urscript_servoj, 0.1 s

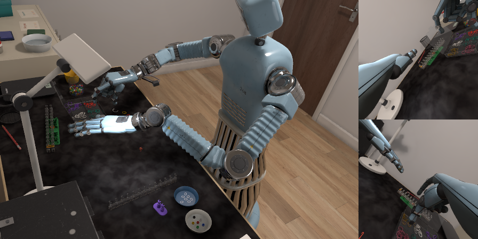R joints 13 62 -9 129 18 -51 50, 569 -255 136, 34 3 -94, 94 9 34, 42, tips 16 43 128, 16 135 128, 7 69 81, -9 63 72, -21 61 63. L joints 59 31 -40 97 38 -59 22, 635 -62 105, 8 -6 -99, -78 62 -10, 53, tips 58 -141 61, 28 -201 93, 4 -218 91, -20 -206 88, -45 -175 76. Torso joints 290. Camera 914 732 855, -47 -65 -60, -86 50 14
servoj([0.2340, 1.0873, -0.1485, 2.2478, 0.3150, -0.8848, 0.8663]) # right
rq_move(155) # right
set_thumb([0.016, 0.043, 0.128]) # right
set_index([0.016, 0.135, 0.128]) # right
set_middle([0.007, 0.069, 0.081]) # right
set_ring([-0.009, 0.063, 0.072]) # right
set_little([-0.021, 0.061, 0.063]) # right
servoj([1.0285, 0.5419, -0.7025, 1.6932, 0.6571, -1.0274, 0.3912]) # left
rq_move(131) # left
set_thumb([0.058, -0.141, 0.061]) # left
set_index([0.028, -0.201, 0.093]) # left
set_middle([0.004, -0.218, 0.091]) # left
set_ring([-0.020, -0.206, 0.088]) # left
set_little([-0.045, -0.175, 0.076]) # left
set_torso([0.290])

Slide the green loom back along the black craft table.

halt
